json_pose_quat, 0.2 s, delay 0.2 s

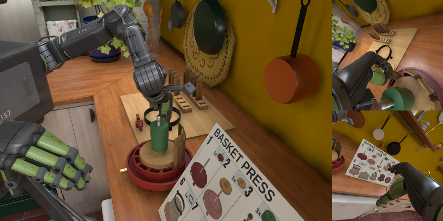R 478 -280 1223, 31 11 -94, 89 32 33, 96, tips 15 -12 123, 21 106 124, 4 106 125, -13 107 122, -28 104 102. L 509 159 1062, -2 2 -100, 8 -100 -2, 7, tips 15 -34 124, 24 -57 126, 5 -56 126, -10 -43 56, -22 -42 51. Base. Camera 730 -478 1502, -28 81 -51, 95 32 -1
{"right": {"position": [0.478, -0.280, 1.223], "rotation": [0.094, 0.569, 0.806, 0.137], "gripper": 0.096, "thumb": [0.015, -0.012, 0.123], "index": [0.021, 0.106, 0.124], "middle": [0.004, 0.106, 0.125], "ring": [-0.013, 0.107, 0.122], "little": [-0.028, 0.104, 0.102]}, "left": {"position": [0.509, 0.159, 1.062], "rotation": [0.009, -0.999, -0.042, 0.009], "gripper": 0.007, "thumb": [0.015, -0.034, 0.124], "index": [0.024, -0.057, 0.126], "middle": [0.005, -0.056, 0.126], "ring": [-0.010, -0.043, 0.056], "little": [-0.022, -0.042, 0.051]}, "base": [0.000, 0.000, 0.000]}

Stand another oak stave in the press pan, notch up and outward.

{"left": {"position": [0.509, 0.159, 1.060], "gripper": 0.011, "thumb": [0.015, -0.031, 0.125], "index": [0.024, -0.060, 0.126], "middle": [0.005, -0.059, 0.126]}}
